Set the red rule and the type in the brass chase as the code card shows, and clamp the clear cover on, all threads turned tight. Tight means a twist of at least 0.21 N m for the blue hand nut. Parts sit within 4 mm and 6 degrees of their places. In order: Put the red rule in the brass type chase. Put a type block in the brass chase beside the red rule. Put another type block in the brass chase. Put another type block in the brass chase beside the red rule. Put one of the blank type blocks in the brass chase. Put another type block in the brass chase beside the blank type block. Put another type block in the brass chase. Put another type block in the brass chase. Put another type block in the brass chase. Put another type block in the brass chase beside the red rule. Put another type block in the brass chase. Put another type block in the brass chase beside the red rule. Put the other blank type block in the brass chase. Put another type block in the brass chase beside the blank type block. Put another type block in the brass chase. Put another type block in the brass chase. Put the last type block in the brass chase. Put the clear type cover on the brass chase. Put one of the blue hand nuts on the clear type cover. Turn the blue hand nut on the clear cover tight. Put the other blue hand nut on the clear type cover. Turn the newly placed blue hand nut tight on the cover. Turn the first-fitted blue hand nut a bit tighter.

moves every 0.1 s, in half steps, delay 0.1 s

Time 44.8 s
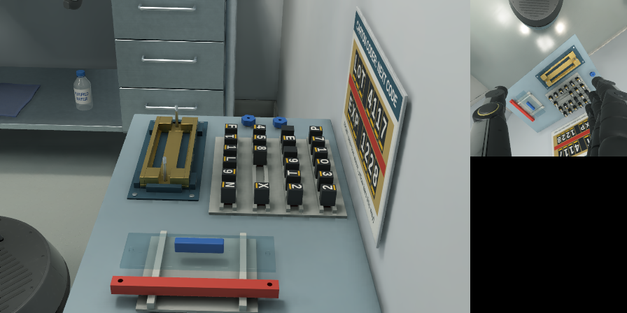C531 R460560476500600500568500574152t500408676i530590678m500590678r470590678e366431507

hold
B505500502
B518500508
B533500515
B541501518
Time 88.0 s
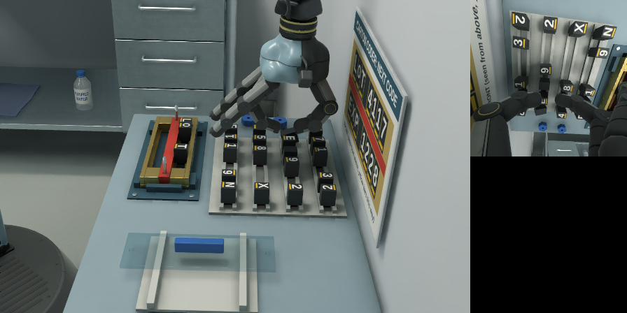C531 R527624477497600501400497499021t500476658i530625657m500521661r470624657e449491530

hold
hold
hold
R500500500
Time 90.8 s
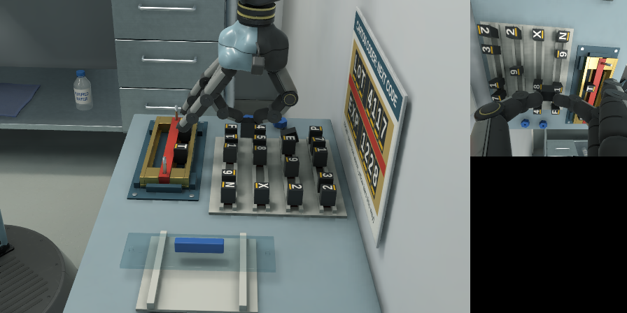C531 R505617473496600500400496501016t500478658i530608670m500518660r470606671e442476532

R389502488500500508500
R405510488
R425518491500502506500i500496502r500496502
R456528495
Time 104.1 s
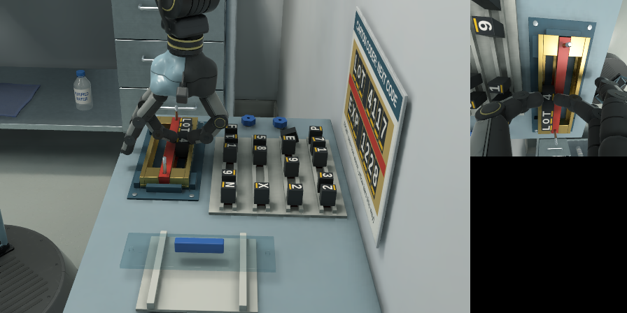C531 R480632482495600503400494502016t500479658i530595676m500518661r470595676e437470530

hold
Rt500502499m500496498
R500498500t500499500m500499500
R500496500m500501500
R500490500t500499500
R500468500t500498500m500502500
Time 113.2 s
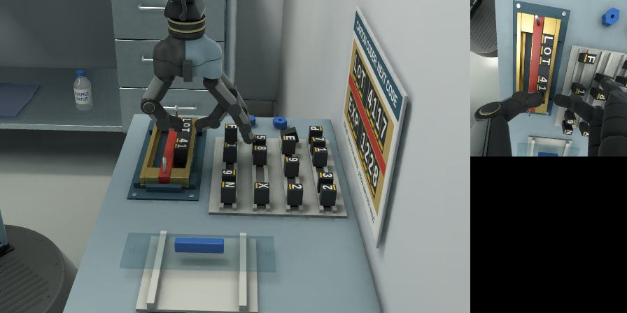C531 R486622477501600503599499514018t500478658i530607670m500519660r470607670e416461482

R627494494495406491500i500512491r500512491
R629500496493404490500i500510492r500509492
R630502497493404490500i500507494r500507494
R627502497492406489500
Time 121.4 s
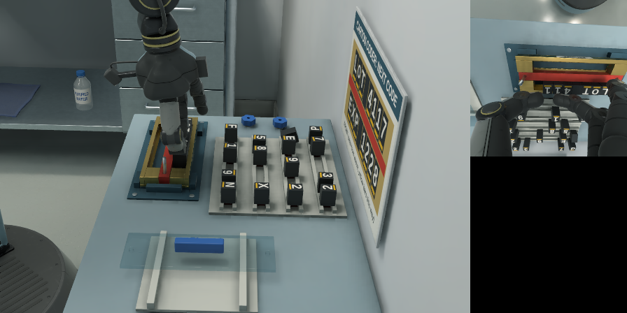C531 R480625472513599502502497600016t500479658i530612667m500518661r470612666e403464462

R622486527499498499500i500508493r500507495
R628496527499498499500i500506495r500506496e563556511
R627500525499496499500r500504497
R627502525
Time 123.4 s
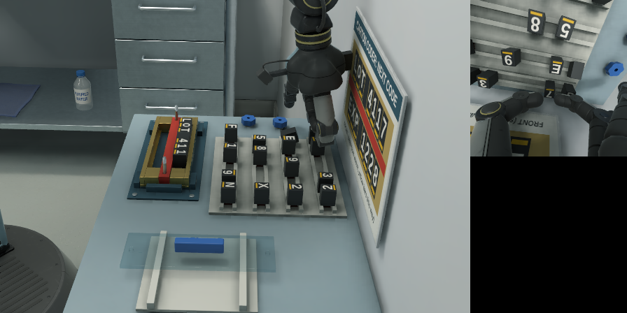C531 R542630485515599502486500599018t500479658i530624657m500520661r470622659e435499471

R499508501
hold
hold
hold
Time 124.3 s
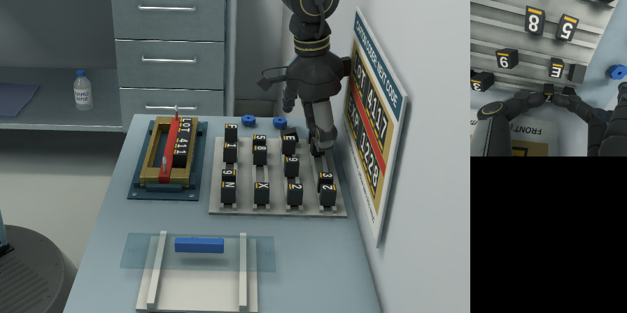C531 R542632485515599502486500599013t500481659i530624657m500517660r470621660e436501471

R500500500t500502497i500496504m500495497r500501499
R500482500i500493506r500498501
R497458500t500503498i500493506m500494498r500497502
R480430494500502500500t500504498i500492506m500494497r500496503
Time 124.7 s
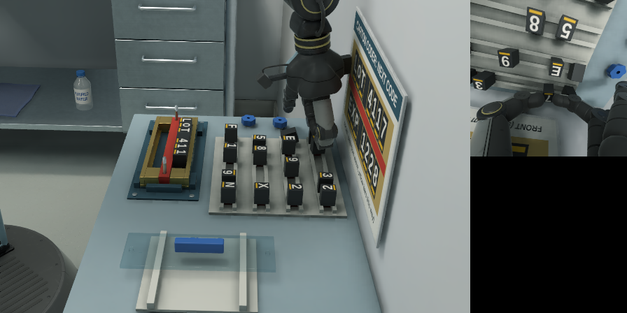C531 R542630485515599502486500599013t500481658i530620661m500516660r470618663e435500471

R454422486500504503500t500505498i500492506m500493497r500498502e457434481
R421444473501506504500i500492506m500492496r500498501e443428472
R395478465500506506500i500492505r500498501e438432470
R383496462500508506500i500492505r500497502
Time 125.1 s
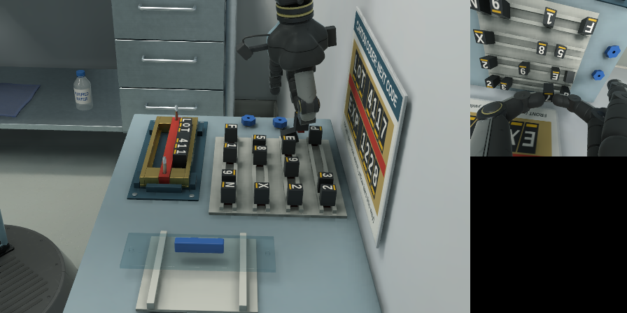C531 R530617481514599501489500599012t500481658i530611668m500516660r470611668e427487468

R382498464500510506500i500492505r500493504
R381500462501510507500i500492505r500493504
R381500462501508507500
R383500465501508507500r500494503
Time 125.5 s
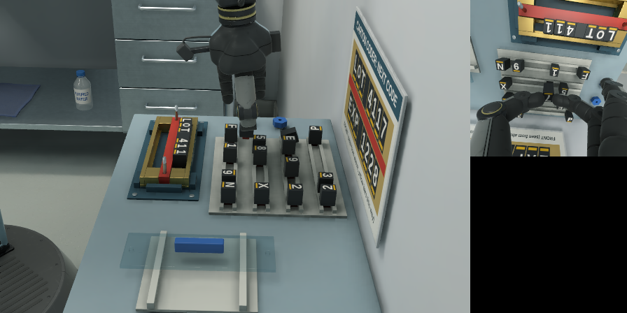C531 R506617474511599500495500600012t500481658i530602674m500516660r470605672e414473464

R388500466500508506500i500499500r500494503
R404508470500506506500
R424518476500506506500i500499500r500495502
R456528486i500497501r500496502
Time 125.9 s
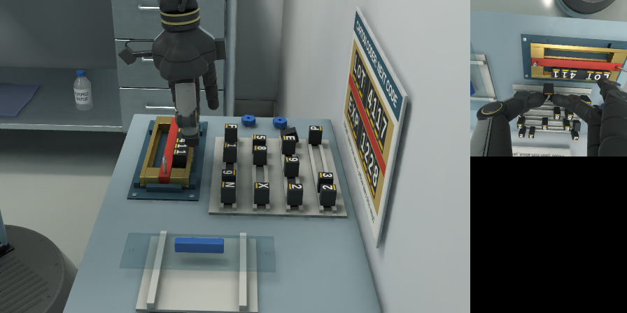C531 R484618467508600500500500600012t500481658i530599674m500516660r470599675e402464461

R485530495
R497520500i500496501r500498501
R500508500
hold
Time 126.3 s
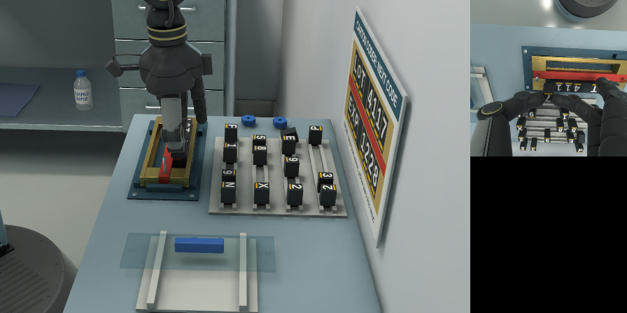C531 R480623466507600500502500600012t500481658i530595676m500516660r470595676e402465460

hold
R500502500
R500504500t500504498m500494497
R500508500i500502500m500495497r500501499
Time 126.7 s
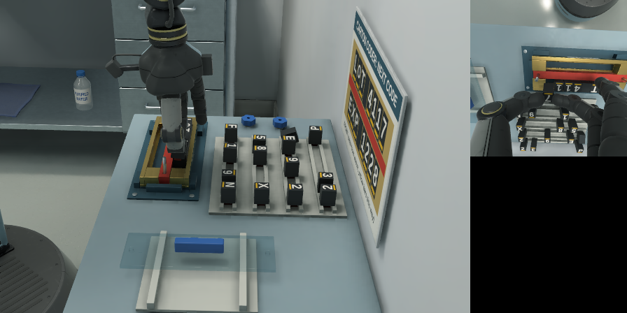C531 R480623466506600500502500600012t500481658i530594676m500516660r470595676e402465460

R500512500t500503499i500504498m500495498r500504498
R499512499i500506497m500496498r500507497
R500510500i500508496r500508496
R500508503i500508496r500508496
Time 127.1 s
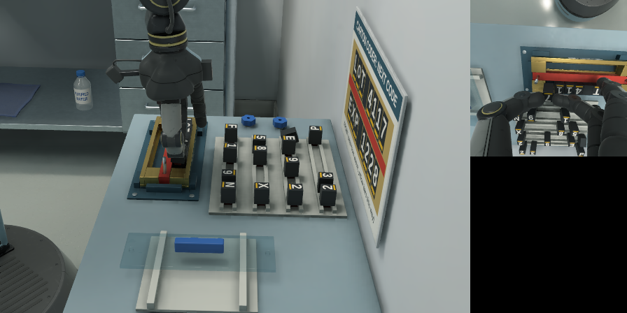C531 R480626466506600500502500600012t500481659i530599674m500516660r470600674e403466460

R500508506t500502498i500507496m500497498r500507496
R500508503i500506497r500506496
R499508501i500505497r500505497
R500510500t500502499i500504498m500497499
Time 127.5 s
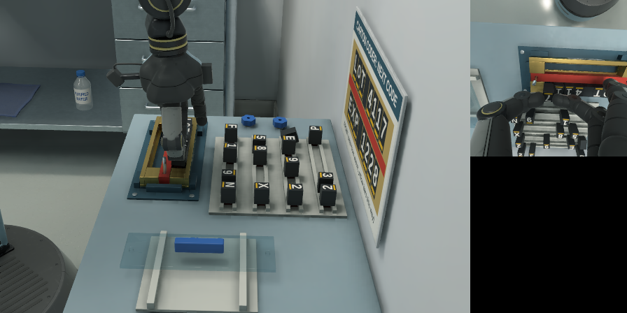C531 R480627466506600500502500600013t500481658i530608669m500516660r470607670e405467460

R501508501r500503498
R503504500i500502499
R500504500502500496500i500501499
R497508500500500489500i500501499r500501499
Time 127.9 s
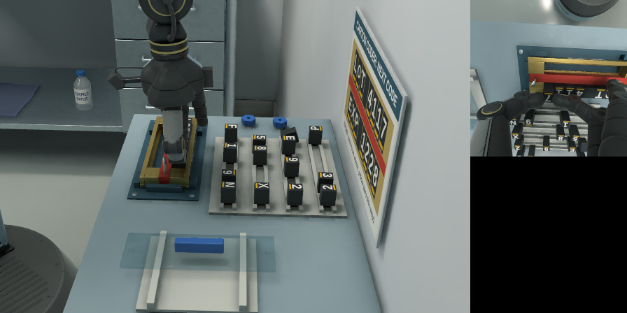C531 R480629467507600500502500600013t500481658i530611668m500516660r470610668e406468460

R494508500500500486500r500501499
R493506501500500486500
R494506500499500490500
R497508500
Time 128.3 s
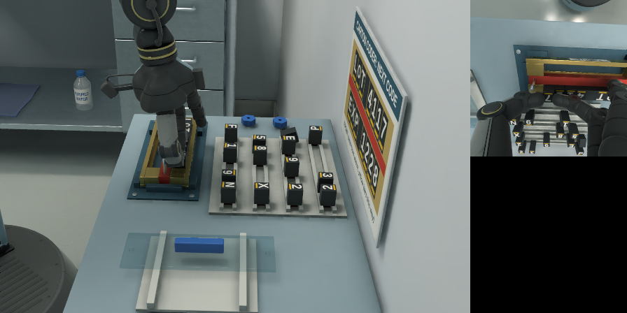C531 R479631467516599500502500600013t500481658i530612667m500516660r470611667e405466461

hold
hold
R499502499
hold
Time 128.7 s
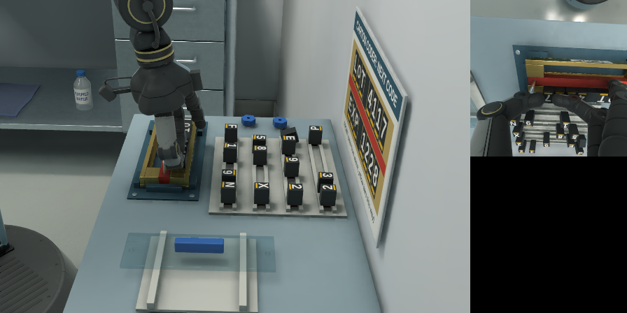C531 R479631467517599499502500600013t500480658i530612667m500516660r470612667e405466462

Rt500501499m500498499
R500500500t500501500m500499500
R500498500t500499500m500501500
R500496500
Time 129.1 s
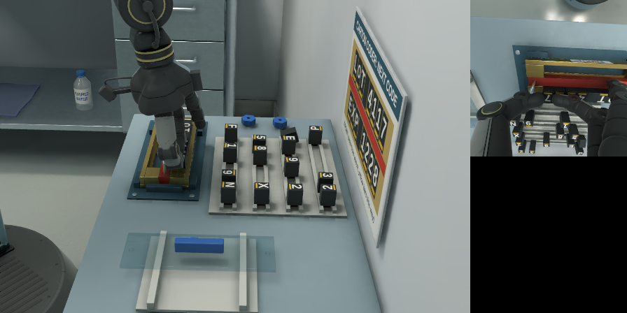C531 R479631467517599500502500600013t500480658i530612667m500516660r470612667e405466462

R500488500t500498500m500502500
R503466500i500505496m500503500r500505496
R517448506501500501500i500509493r500509494
R558452522501500507500i500510492r500509494
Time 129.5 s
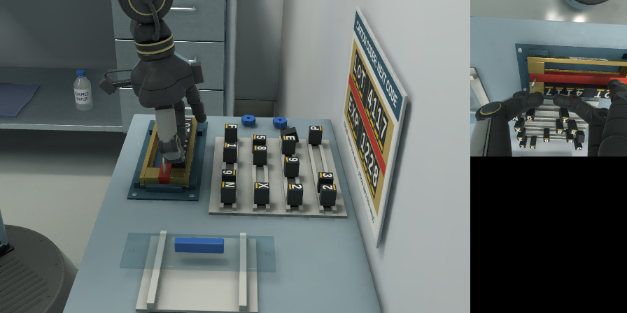C531 R480626467517599499502500600016t500479658i530614665m500518660r470614665e403464462

R600470537500500511500i500508494r500507495e542536504
R625488547500500514500i500505496r500504496e572558511
R629498548500500514500i500503498r500503497
R626500548500500514500
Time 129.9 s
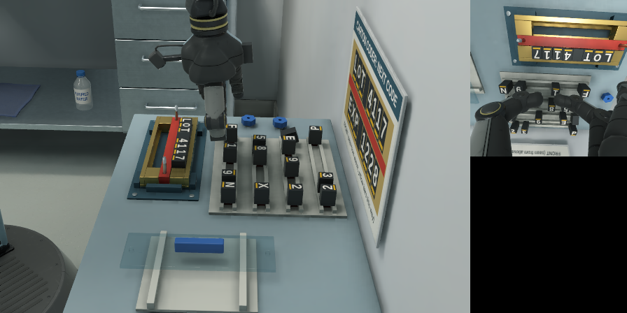C531 R500621474508600500502500600018t500478658i530623658m500519660r470622659e410470463

R623502548500500511500i500501499
R609506542498502510500r500501499
R586512532498500507500
R552524520498500504500
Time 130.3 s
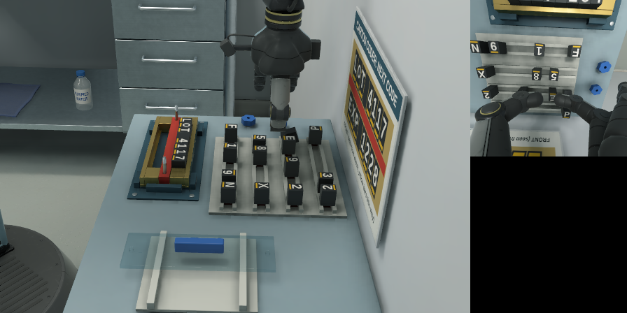C531 R524621484499600500502500600018t500478658i530624657m500519660r470624657e428486470

R521530508
R504520502
hold
hold
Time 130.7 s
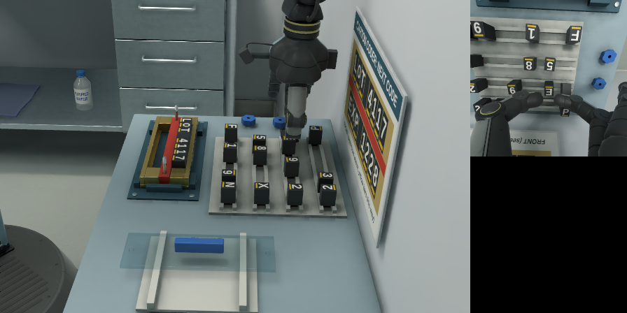C531 R529626485498600500502500600018t500478658i530624657m500519660r470624657e435494474

hold
R499512499500496500500
R499522499500494500500
R500528500
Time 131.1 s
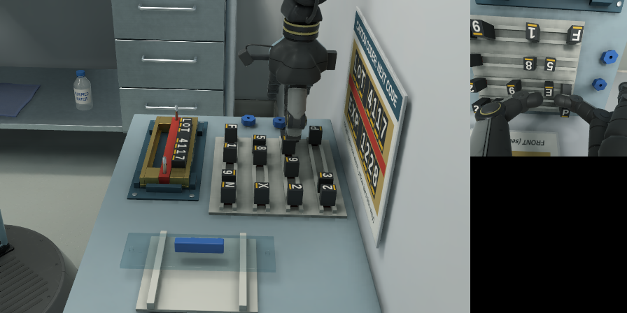C531 R529627485498600500500500600018t500478658i530624657m500519660r470624657e435494474

R500522500500498500500
R499514501
R500508500
R500504500
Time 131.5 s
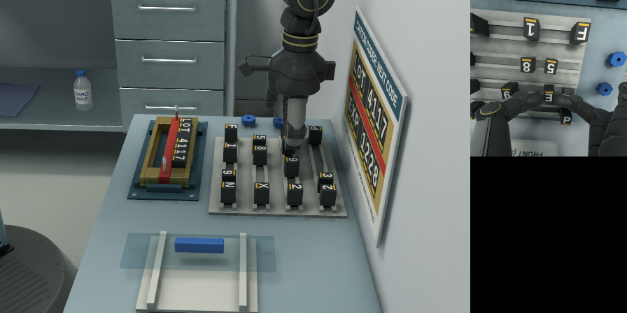C531 R529632485498600500499500600018t500478658i530624657m500519660r470624657e436497474

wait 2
R500500500t500502499m500499500
R500502500t500505499m500495500
hold
R500502500t500504500m500495500
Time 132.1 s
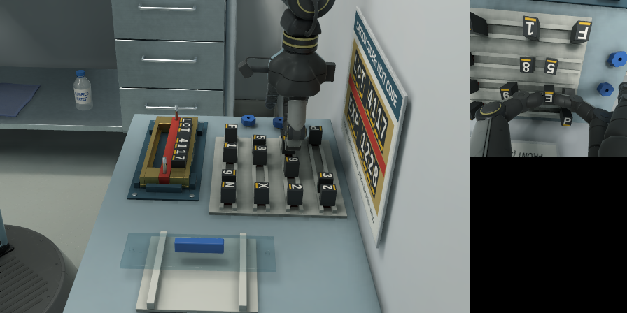C531 R529632485498600500499500600016t500480658i530624657m500518660r470624657e436498474

Rt500500499i500499501m500498499r500499501
R500498500t500501499i500495504m500495497r500496504
R500482500i500493506r500494505
R496460501t500503499i500492506m500495498r500492506
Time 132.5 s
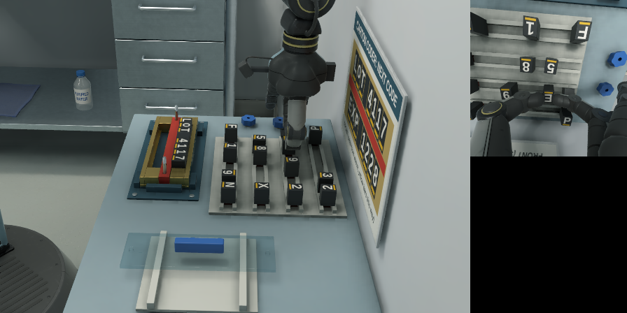C531 R529632485498600500499500600013t500480658i530622659m500516660r470623659e436498474

R480432505t500504498i500493506r500492506
R460420510500500497500i500492506m500494498r500492506e455424491
R428442517500502494500t500505497i500492505m500493497r500492505
R398474523500502494500i500492505r500492505
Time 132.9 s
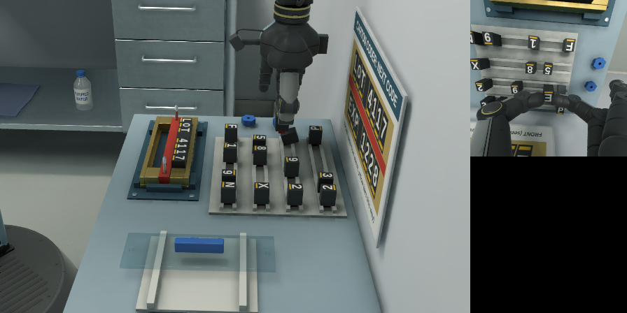C531 R524618487500600499499501600013t500481658i530613666m500516660r470613666e431487473

R383494529500502494500t500506497i500492505m500492496r500492505
R382498533502502493500i500492505r500492505
R382498530i500492505r500492504
R383498531502500496500i500491504r500492504
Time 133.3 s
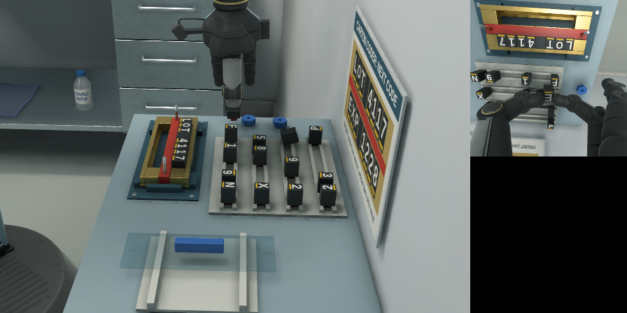C531 R500617493505600499501501600012t500481658i530604672m500516660r470604672e418469474

R385500530500500494500r500493504
R389502529500502494500
R406508523502502496500i500498501r500497502
R429518518
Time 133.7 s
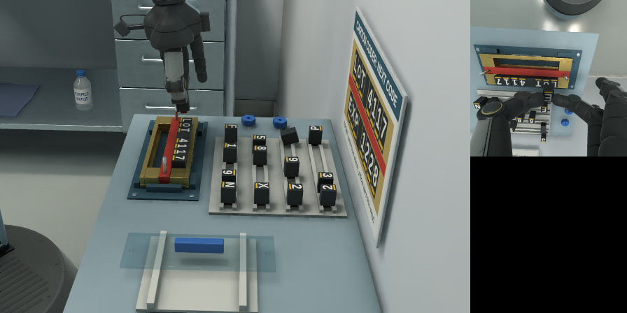C531 R476617499510599499502501600012t500481658i530596675m500516660r470596676e408454481

R460528510
R484530504500500500500
R499520501
hold
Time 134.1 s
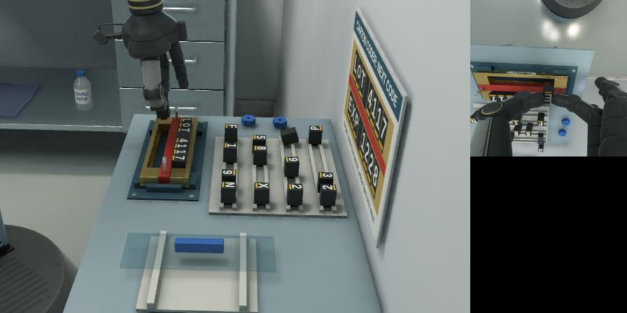C531 R469623501511599499502500600012t500481658i530595676m500516660r470595676e409452485

hold
R499500499
R501506499501500501500t500504498m500494497r500499500
R501510499504498502500i500501500m500495497r500501499
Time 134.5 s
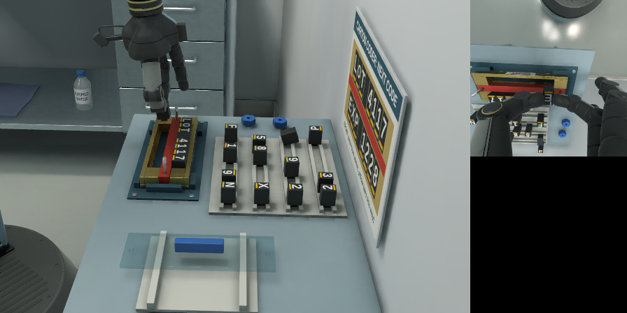C531 R469623501511599499502500600012t500481658i530595676m500516660r470595676e409452486

R502512496t500503499i500503499m500496498r500503498
R502510496503498500500i500506497r500506497
R501510501i500507496r500508496
R500512500i500508496m500497498r500508496
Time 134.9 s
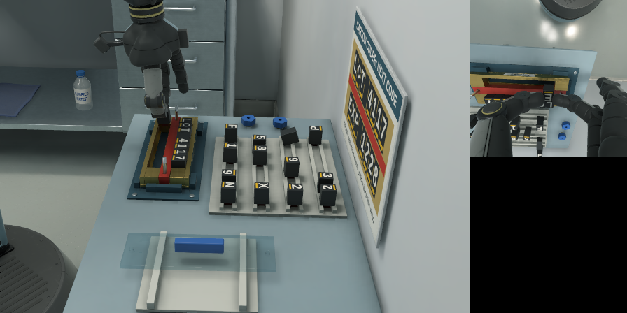C531 R469625501510599502501498600012t500481658i530599674m500516660r470598674e410455482

R499512499i500507496r500507496
R500510500i500506497r500506497
R500508500t500502499i500504497r500505497
R500508500i500503498
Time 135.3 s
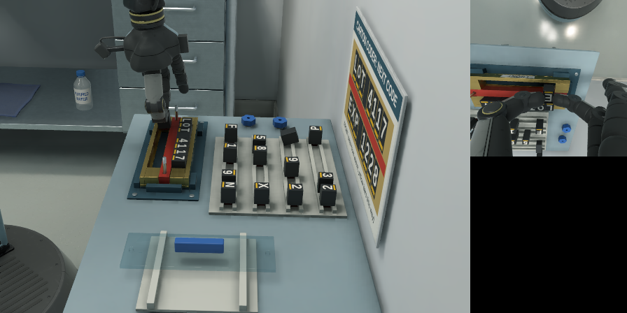C531 R469628501510599502501498600012t500481658i530607670m500517660r470607670e412456482

R497504500i500503498m500497499r500502499
R497504500500500503500r500502499
R501508499501500510500
R504512499501502513500
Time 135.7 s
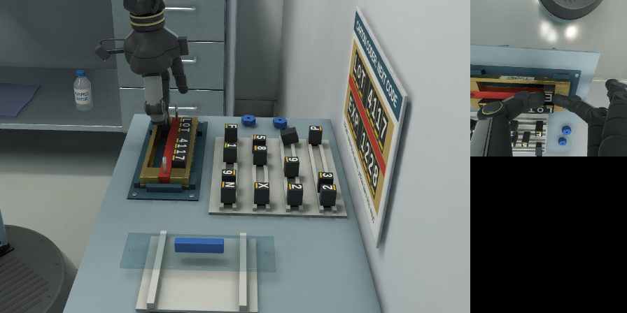C531 R469629501509600502501498600013t500481658i530610668m500517660r470610668e413457482

R507514499503500511500
R506512500504500510500e504532463
R501510501504500507500e501526466
R500508503506500503500e500518477
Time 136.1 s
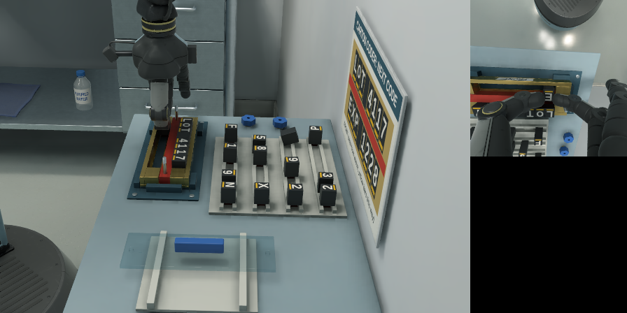C531 R470631501500600504501496600013t500481658i530610668m500517660r470611668e414463475

R500506506e500508489
hold
hold
R500500500i500501499
R500498500t500501500i500501500m500499500
